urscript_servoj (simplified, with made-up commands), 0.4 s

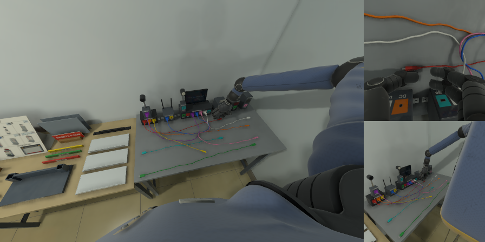R joints 91 60 -122 93 -47 4 33, 756 -476 820, 12 19 -97, -2 98 19, 22, tips 0 -23 158, 15 21 160, -15 21 160. Torso joints 807. Base. Head -12 50. Camera 132 -25 1617, 62 -13 -77, -21 -98 0
servoj([1.5857, 1.0393, -2.1316, 1.6234, -0.8171, 0.0652, 0.5758])
rq_move(218)
set_thumb([0.000, -0.023, 0.158])
set_index([0.015, 0.021, 0.160])
set_middle([-0.015, 0.021, 0.160])
set_torso([0.807])
set_base([0.000, 0.000, 0.0000])
set_head([-0.2103, 0.8740])

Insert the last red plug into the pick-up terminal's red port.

servoj([1.5628, 1.0523, -2.0745, 1.7051, -0.9203, -0.1084, 1.1493])
set_thumb([0.000, -0.024, 0.159])
set_middle([-0.015, 0.022, 0.160])
set_torso([0.808])
set_base([0.000, 0.000, -0.0002])
